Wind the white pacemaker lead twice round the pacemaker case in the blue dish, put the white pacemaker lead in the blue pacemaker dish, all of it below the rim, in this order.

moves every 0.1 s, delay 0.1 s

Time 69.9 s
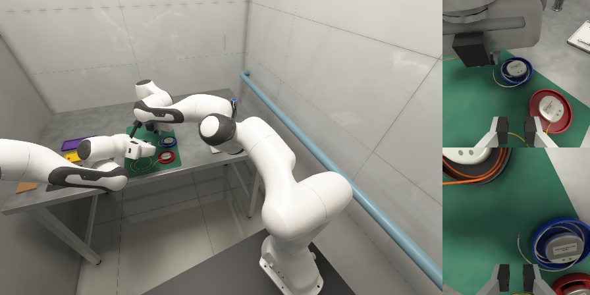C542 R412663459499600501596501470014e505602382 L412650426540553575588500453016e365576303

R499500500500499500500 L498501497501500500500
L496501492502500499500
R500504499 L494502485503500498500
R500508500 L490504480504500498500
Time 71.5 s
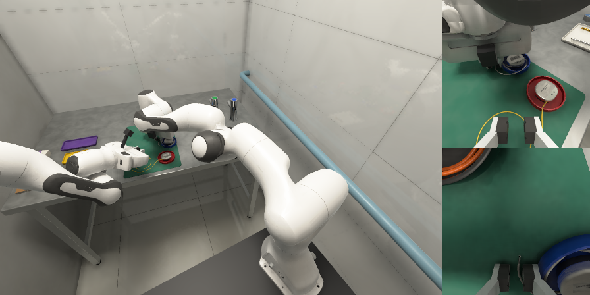C542 R412675459500600500596500471013e500611378 L407652415542545579588500453016e366572301

R500501500 L500500500
hold
hold
R500501500500500500507
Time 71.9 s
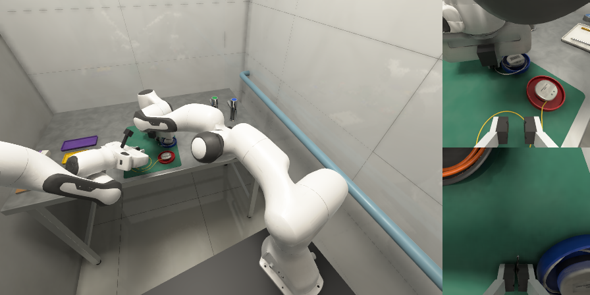C542 R412675459500600500596500471001e500611378 L407652415542545579588500453016e366572301

hold
hold
hold
hold
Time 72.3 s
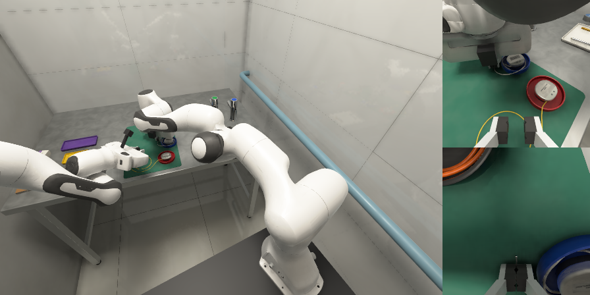C542 R412675459500600500596500471006e500611378 L407652415542545579588500453016e366572301

R500496500500500500494
R500492500500501500500
R502488501500503500500
R505489501500506500500
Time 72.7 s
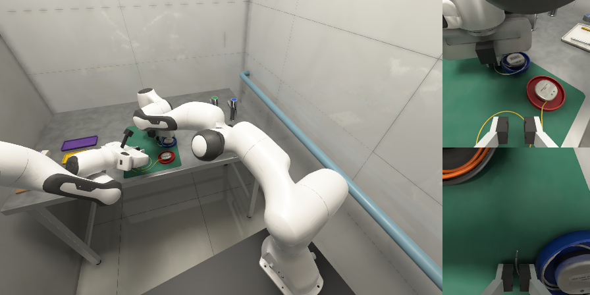C542 R412672459500600500595500470007e501609378 L407652415542545579588500453016e366572301

R507491502500511501500
R508492504500516501500
R509494505499520500500
R510496505499523500500
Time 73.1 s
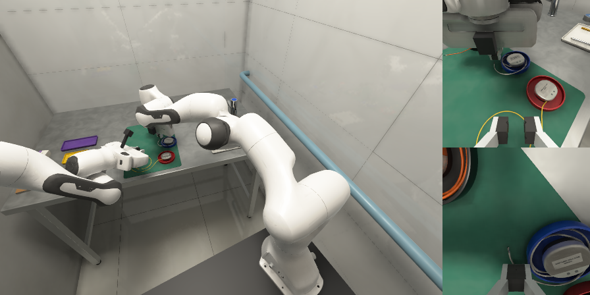C542 R415669460500600500587500451000e505599381 L407652415542545579588500453016e366572301

R511499505498523501500
R511499504496523501500
R509500502495523502500
R509500502495522503500
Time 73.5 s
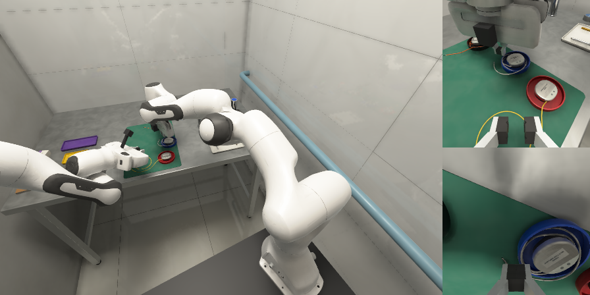C542 R420668462498600496564498423000e507596383 L407652415542545579588500453016e366572301

R510500502494522503500
R508501501493522504500
R505501500494520505500
R505500501495517505500
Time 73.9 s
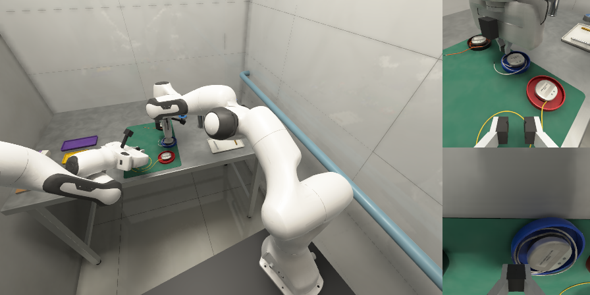C542 R423669462490599489534493406000e512593386 L407652415542545579588500453016e366572301

R503499500497509503500
R502500500499502501500
hold
R500500500 L500500500
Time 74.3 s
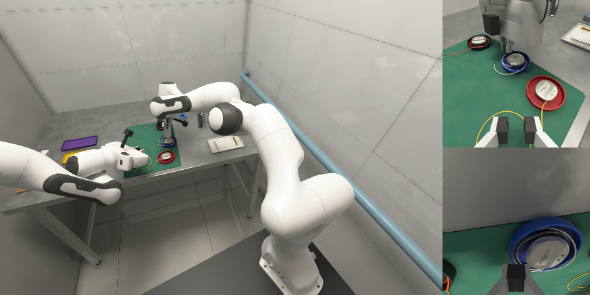C542 R425668463485598486522490403000e515589387 L407652415542545579588500453016e366572301

R499500500500499500514
R497499499501494499500
R494498498502487498500
R489497497504476496500
R486497497507467495500
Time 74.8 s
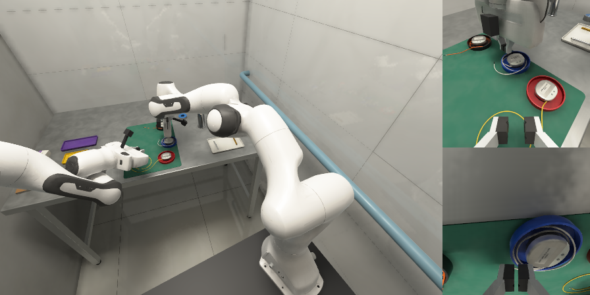C542 R423667462489599487537492407014e511594386 L407652415542545579588500453016e366572301

R484499494508461496500
R484499495508458497500
R484502496507459498500
R485504495506464499500
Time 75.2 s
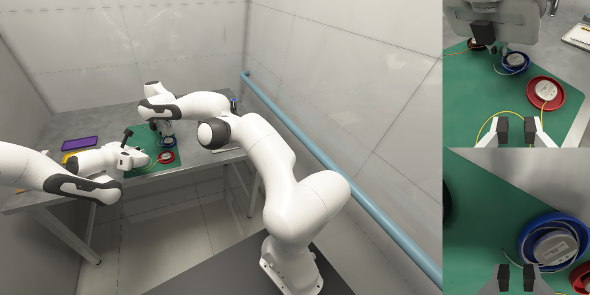C542 R417667460499600494579498438014e504601381 L407652415542545579588500453016e366572301

R490506497504475500500
R492507497502485500500
R496506498500493500500
hold
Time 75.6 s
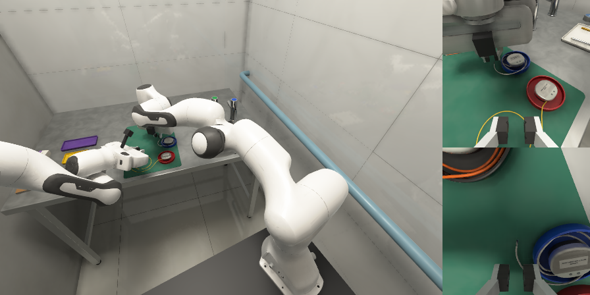C542 R411669458500600500597500478014e500608377 L407652415542545579588500453016e366572301

R500499501
Re502496502
R500501499500500500500e503494503
R501500501
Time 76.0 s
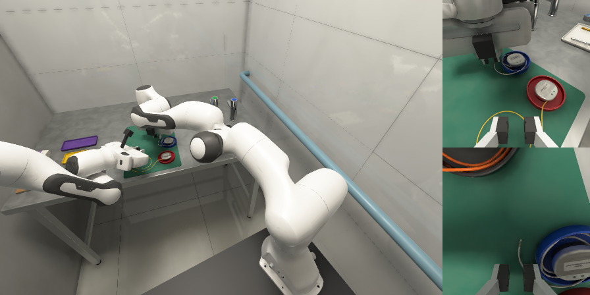C542 R411669458500600500597500478014e499610377 L407652415542545579588500453016e366572301

hold
hold
R500503500
R500507500
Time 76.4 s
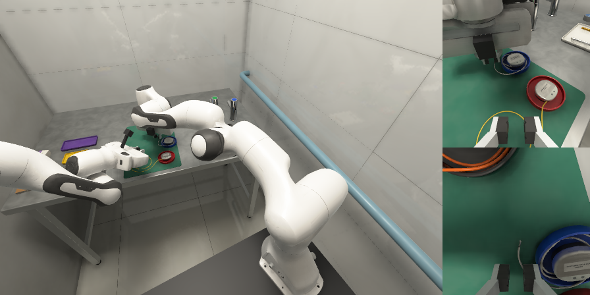C542 R411669458500600500597500478014e500608378 L407652415542545579588500453016e366572301

R500510499
R501510500
R501509501
R501508500
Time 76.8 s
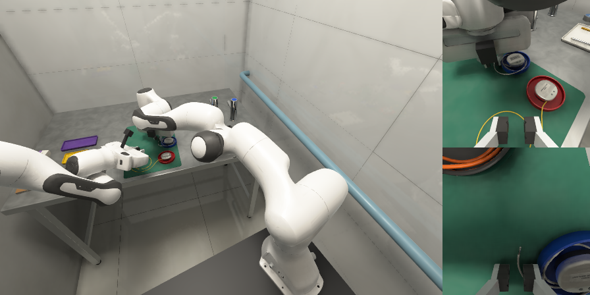C542 R412673458500600500597500478014e500610378 L407652415542545579588500453016e366572301

hold
hold
hold
R500501500500500500486
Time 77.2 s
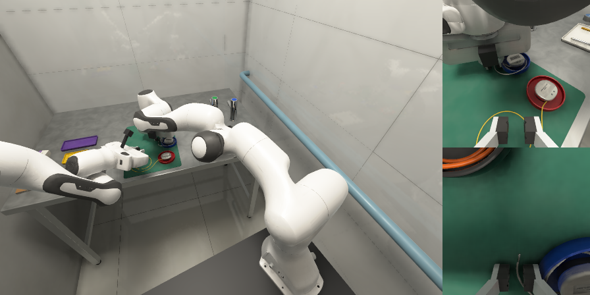C542 R412675458500600500597500478014e500610378 L407652415542545579588500453016e366572301

hold
hold
hold
hold
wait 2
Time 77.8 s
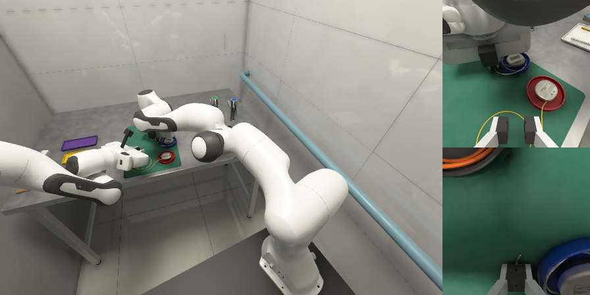C542 R412675458500600500597500478000e500610378 L407652415542545579588500453016e366572301

hold
R500499500
R500497500500500500514
hold
hold
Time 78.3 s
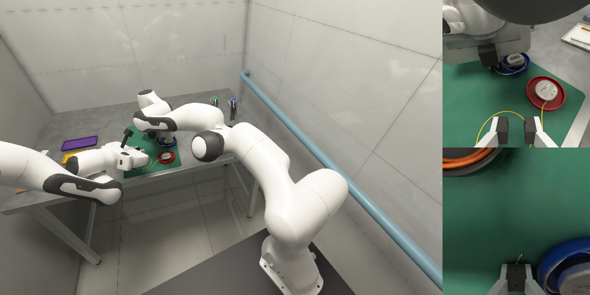C542 R412675458500600500597500478000e500610378 L407652415542545579588500453016e366572301

hold
hold
hold
hold
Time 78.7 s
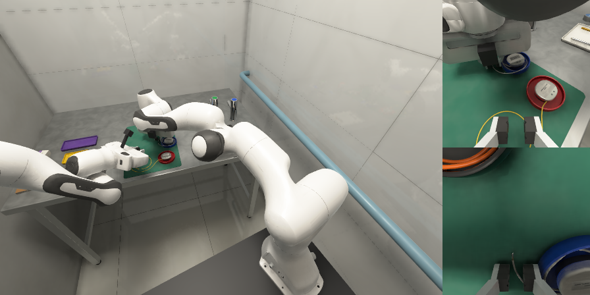C542 R412674458500600500597500478014e501609378 L407652415542545579588500453016e366572301

hold
hold
R500502500
R500504500
R500504500
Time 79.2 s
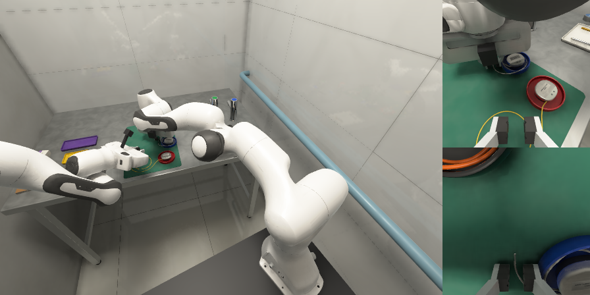C542 R412675458500600500597500478014e500610378 L407652415542545579588500453016e366572301

R500503500
hold
R500504500
hold
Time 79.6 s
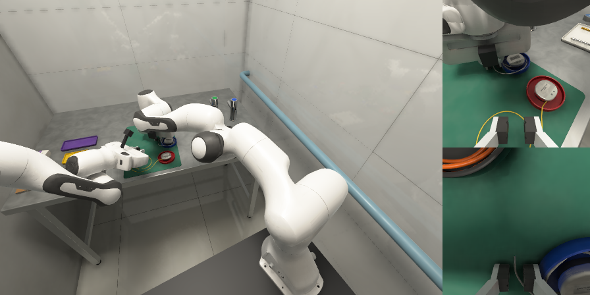C542 R412675458500600500597500478014e500610378 L407652415542545579588500453016e366572301

hold
R500501500500500500496
R500499500500499500500
R500499498500494500500
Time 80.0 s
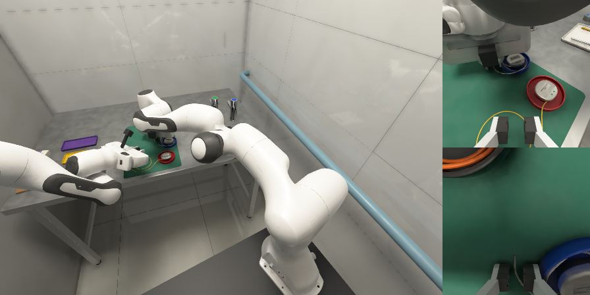C542 R412675458500600500597500478014e500611378 L407652415542545579588500453016e366572301

R499499496500488500500
R499499494500484500500
R499500494500482500500
R500500496500485501500
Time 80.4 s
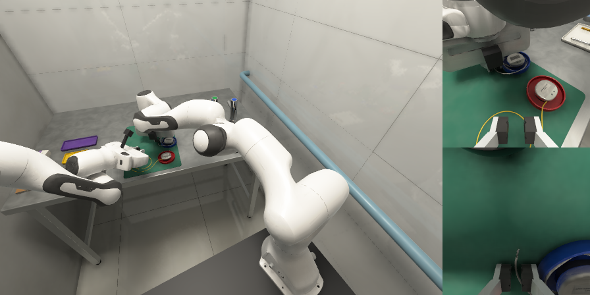C542 R411674456500600500600500501010e502603380 L407652415542545579588500453016e366572301

R500502496500490501500
R500501499500496500500
hold
hold
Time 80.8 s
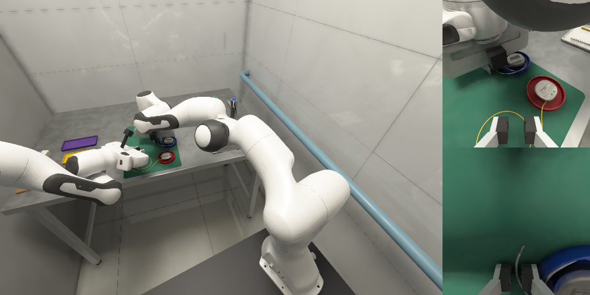C542 R411675455500600500599500510010e503602381 L407652415542545579588500453016e366572301

R501501500500500500500
R500501499500500500490
hold
hold
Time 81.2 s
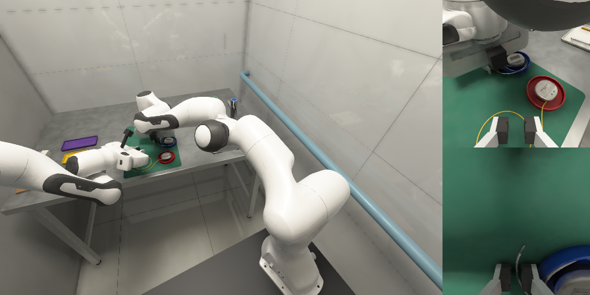C542 R411675455500600500599500510010e503601381 L407652415542545579588500453016e366572301

hold
R500501500
R500501501500500500507
R500500501500500500500
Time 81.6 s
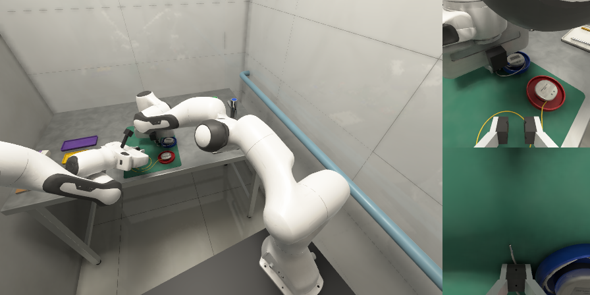C542 R411675455500600500599500510000e503601381 L407652415542545579588500453016e366572301

hold
hold
hold
hold
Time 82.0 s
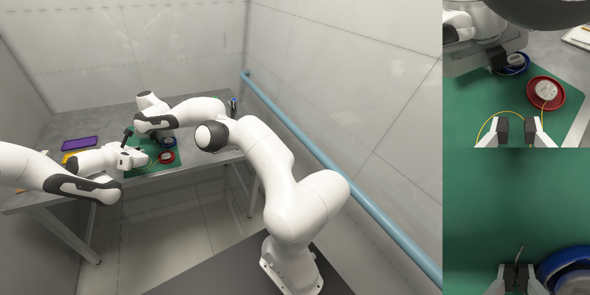C542 R411675455500600500599500510004e503602381 L407652415542545579588500453016e366572301

hold
hold
hold
hold
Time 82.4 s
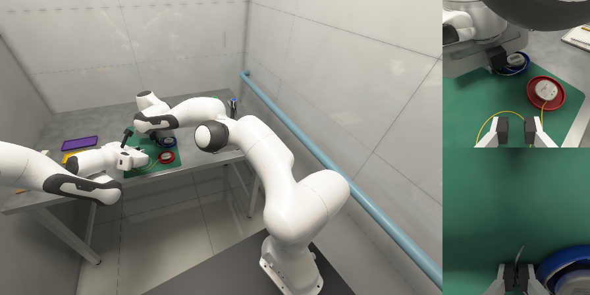C542 R411675455500600500599500510004e503602381 L407652415542545579588500453016e366572301

R500500500500500500495
hold
hold
hold
hold
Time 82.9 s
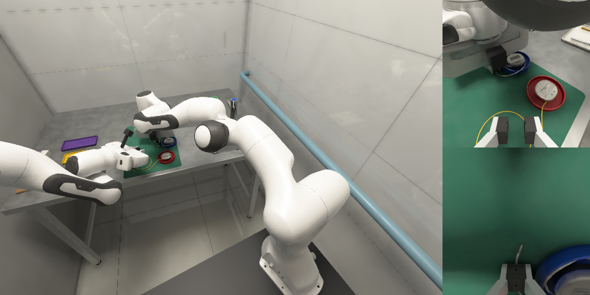C542 R411675455500600500599500510000e503602381 L407652415542545579588500453016e366572301

hold
hold
hold
hold
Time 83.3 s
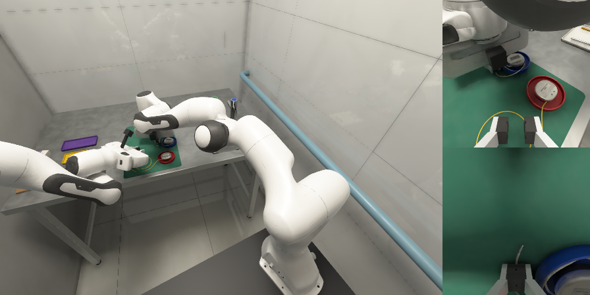C542 R411675455500600500599500510000e503602381 L407652415542545579588500453016e366572301

hold
hold
hold
R500499500
R500497500500500500510
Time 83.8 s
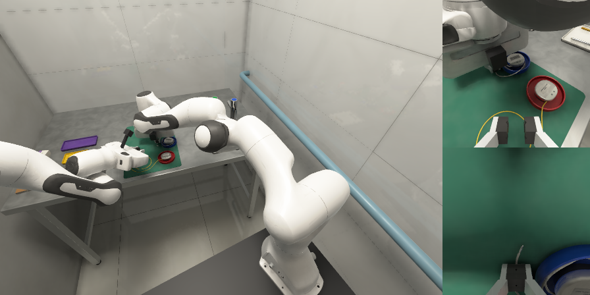C542 R411675455500600500599500510000e503602381 L407652415542545579588500453016e366572301

hold
hold
hold
hold
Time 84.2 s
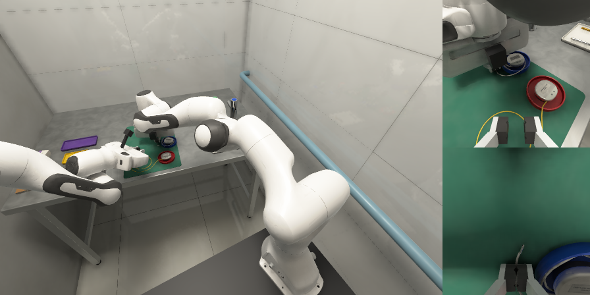C542 R411674455500600500599500510009e503601381 L407652415542545579588500453016e366572301

hold
hold
hold
hold
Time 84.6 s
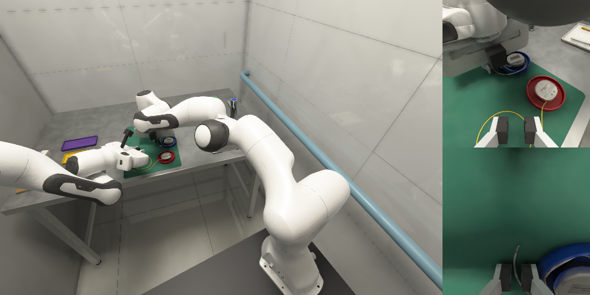C542 R411674455500600500599500510010e503601381 L407652415542545579588500453016e366572301

R500501498500494500503
R500501497500488500500
R500500496500485500500
R500500495500484500500
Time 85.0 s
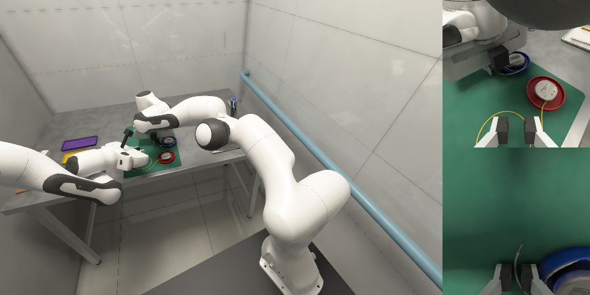C542 R411674454500600500597500526010e504599381 L407652415542545579588500453016e366572301

R501500494500484500503
R502501493500484500496
R503501492500486500500
R503500492500488500500
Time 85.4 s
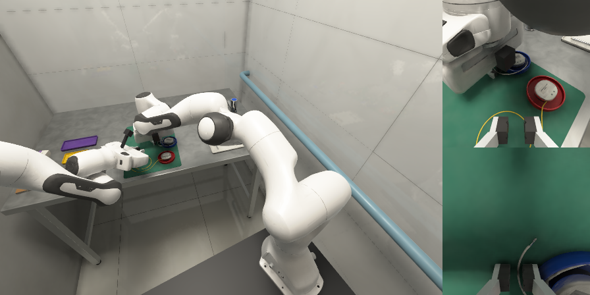C542 R412675451500600501587500548013e507594382 L407652415542545579588500453016e366572301

R503500493500490500500
R501500493499492500500
R501500495499495500500
hold
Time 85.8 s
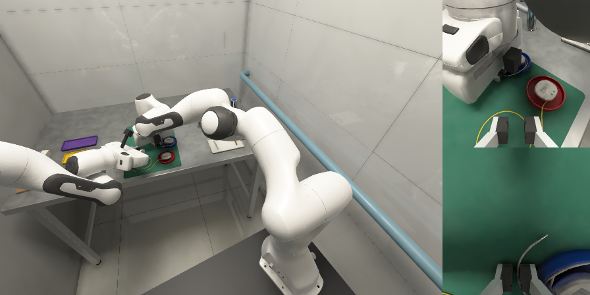C542 R413675448500600500581500559008e509592383 L407652415542545579588500453016e366572301

hold
hold
R500501500
R500501500
hold
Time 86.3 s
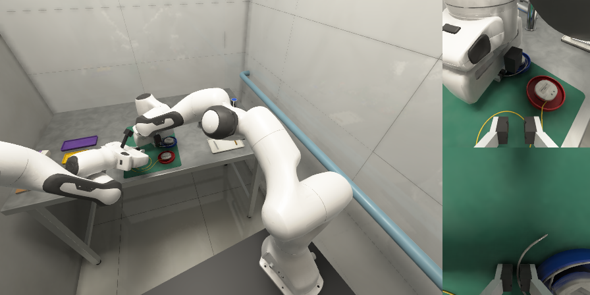C542 R413675448500600500581500559008e509591383 L407652415542545579588500453016e366572301

R500501500500500500492
hold
hold
hold
R500501500
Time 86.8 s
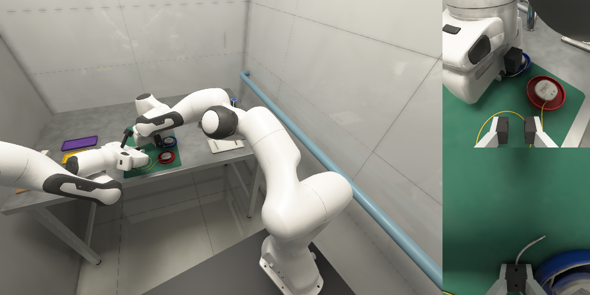C542 R413675448500600500581500559000e509591383 L407652415542545579588500453016e366572301

hold
hold
hold
hold
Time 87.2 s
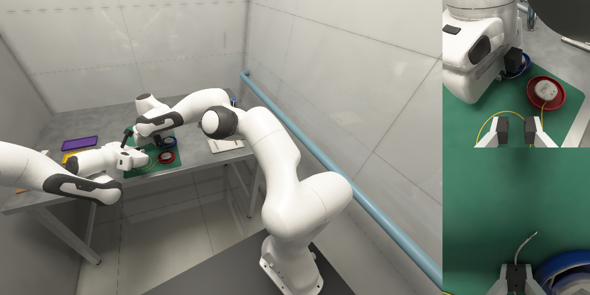C542 R413675448500600500581500559000e509591383 L407652415542545579588500453016e366572301

hold
R500499500501500500500
R500497500502501501500
R500495500502501502500
R500495501502501502500
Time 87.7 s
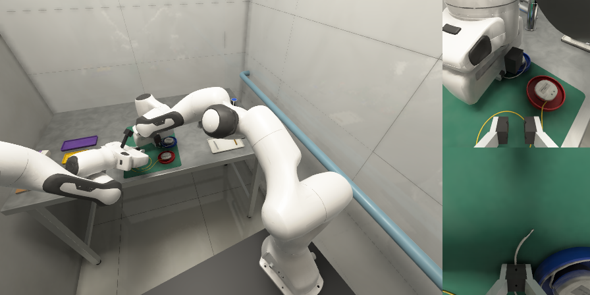C542 R413674448499600502581500558000e510589384 L407652415542545579588500453016e366572301

R500495501502501502500
R500495501503502502500
R501495501503503502500
R501496500503503502500
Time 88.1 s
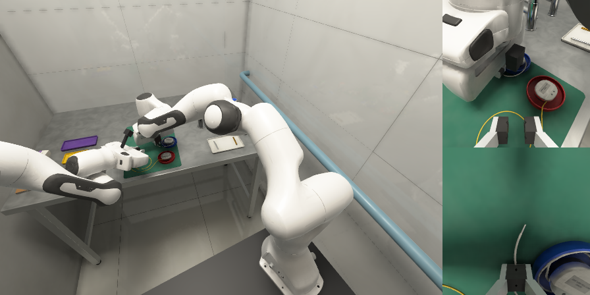C542 R413672448496600506583500556000e512585384 L407652415542545579588500453016e366572301

R501496501503503502500
R501496501503503502500
R500495501503503502500
R501495501503503502500
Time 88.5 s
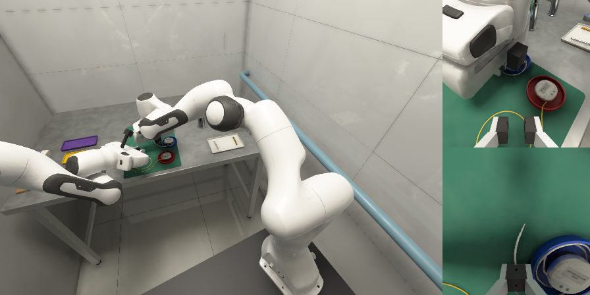C542 R413670449493599511586500552000e513582383 L407652415542545579588500453016e366572301

R501495501503503501500
R501496500503503501500
hold
hold
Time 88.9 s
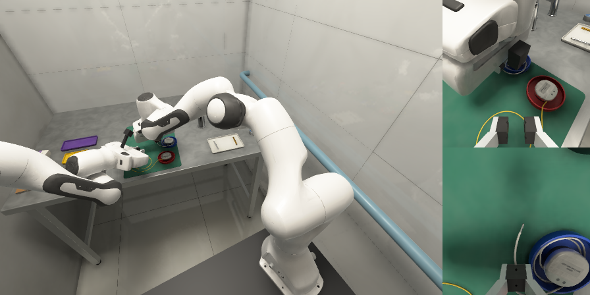C542 R413668449492598515588500548000e514579383 L407652415542545579588500453016e366572301

hold
hold
hold
hold
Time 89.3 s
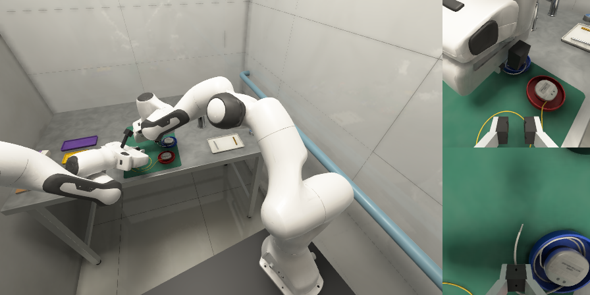C542 R413668449492598515587500548000e514579383 L407652415542545579588500453016e366572301

R501499501500503499500
R501499502500507499500
R501499502500509498500
R502499502500509497500
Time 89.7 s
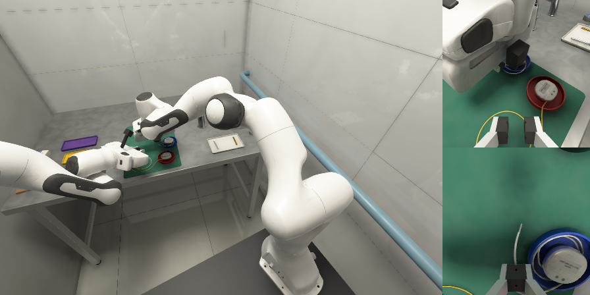C542 R414668449495599516591498540000e512579382 L407652415542545579588500453016e366572301

R502499502500509498500
R502499503500510498500
R502499503500510497500
R502499502500509497500
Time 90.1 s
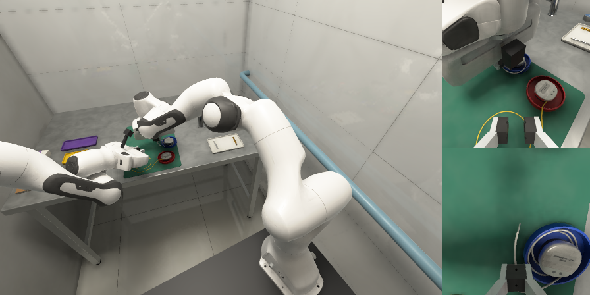C542 R415667451501599516596495526000e510581381 L407652415542545579588500453016e366572301

R502498502500509498500
R502499502500509498500
R502499502500509498500
R501500501499509498500
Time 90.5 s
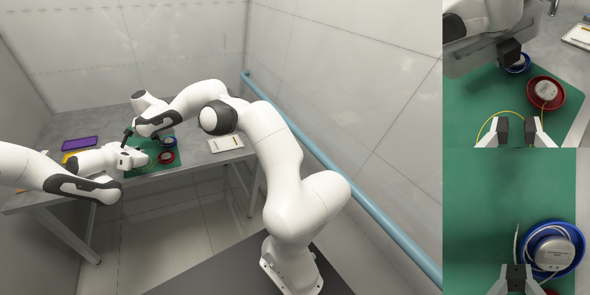C542 R416667452506599515599492512000e508582380 L407652415542545579588500453016e366572301

R502500502499509498500
R502500502500509498500
R502499501500509498500
R501499500499509498500
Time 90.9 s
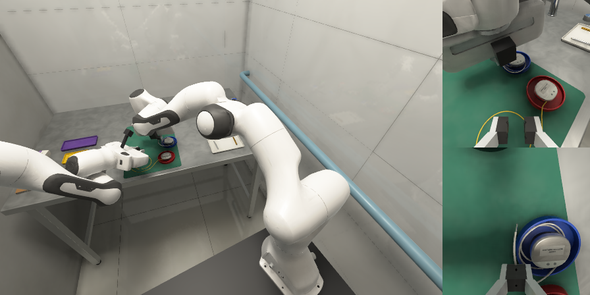C542 R416667452511599513599489497000e506585379 L407652415542545579588500453016e366572301

R502500501499509498500
R502499502499509498500
R501500501499509498500
R501500501499509498500
